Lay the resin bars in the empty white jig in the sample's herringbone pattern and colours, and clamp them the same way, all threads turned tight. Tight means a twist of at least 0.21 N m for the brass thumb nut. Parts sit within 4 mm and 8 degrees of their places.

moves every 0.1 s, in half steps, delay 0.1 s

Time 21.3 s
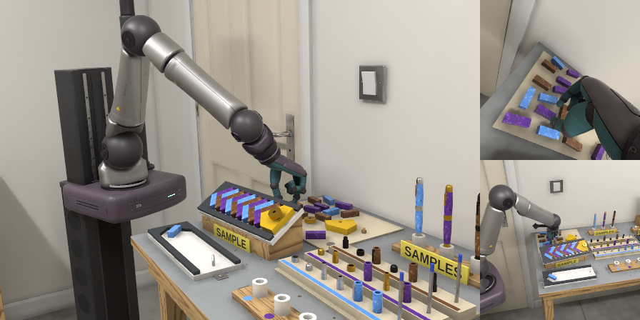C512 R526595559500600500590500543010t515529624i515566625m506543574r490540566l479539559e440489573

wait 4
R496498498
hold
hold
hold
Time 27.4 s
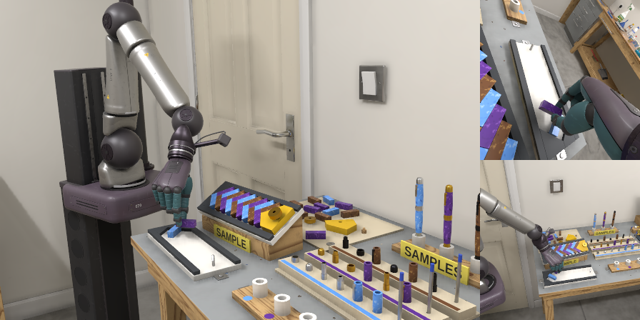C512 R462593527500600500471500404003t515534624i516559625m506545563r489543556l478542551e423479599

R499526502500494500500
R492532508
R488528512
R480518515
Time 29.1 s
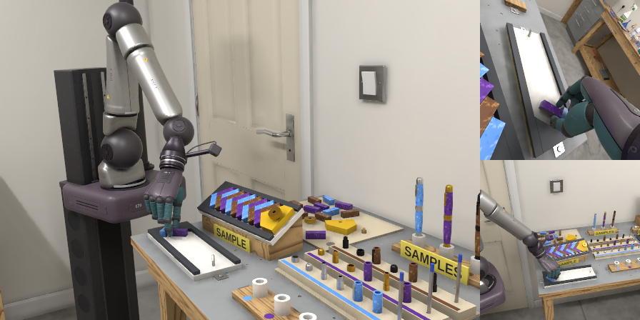C512 R457599531500600500473500404010t515529624i515565625m506544568r490540561l478540555e423479599

R516430509500492500500r500500502l501499503
R539420526500482500500m500500502r500500502
R569424543500470500500m500501502r500500502
R590428554500462500500r500500502l500500501
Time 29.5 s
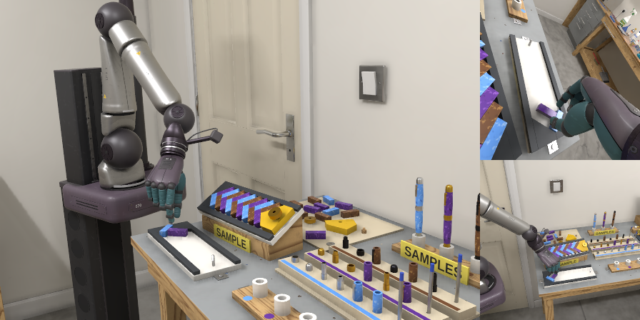C512 R461588533500600500479500402009t515529625i515565625m507542572r490540564l479539558e414478606

R602432562500456500500r500500502l500500501
R606434563500454500500m500501501
R607442564501454498500
R609452565501454498500
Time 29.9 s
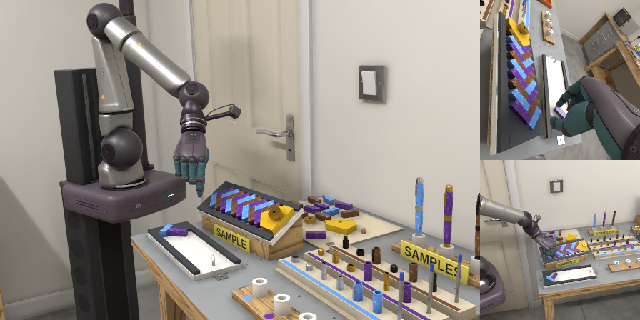C512 R478576543500600500505500400010t515529625i515565625m507543573r490540566l479539559e409478609

R602468562501452498500
R586484553500450500500
R566500539500450500500
R548508530500452500500
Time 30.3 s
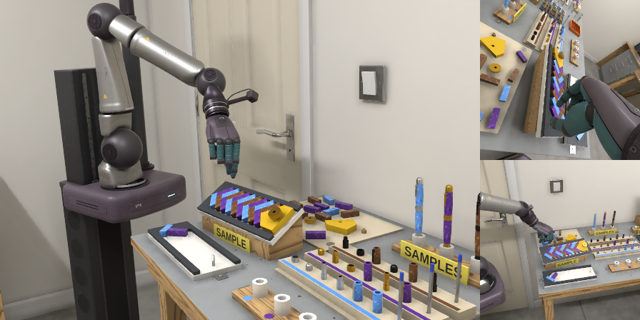C512 R495571553500600500533500406010t515529625i515565625m507543574r490540566l479539559e411478607

R540514524501452498500
R536518522501452498500
R536520522501452498500
R536522522501452498500
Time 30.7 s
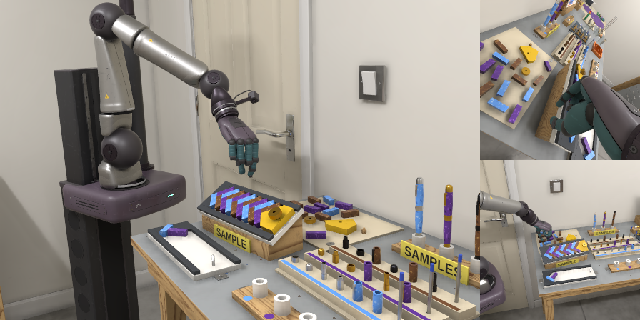C512 R502574558500600500558500419010t515529625i515565625m507543574r490540566l479539559e413478606

R536522522500452500500
R534524521500452500500
R537522520500450500500
R537522520501450498500
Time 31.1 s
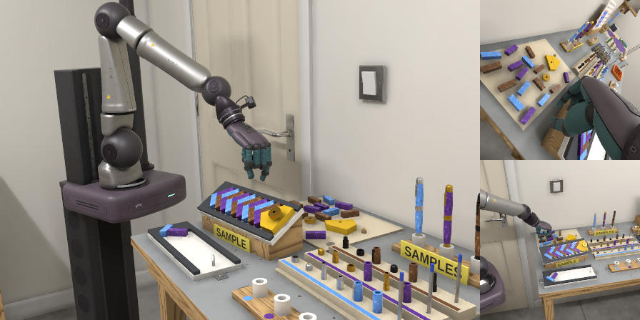C512 R509578562499600500579500439010t515529625i515565625m507543574r490540566l479539559e418478604

R537522520501450498500
R536522522501452498500
R536522522501452498500
R536524522500450500500
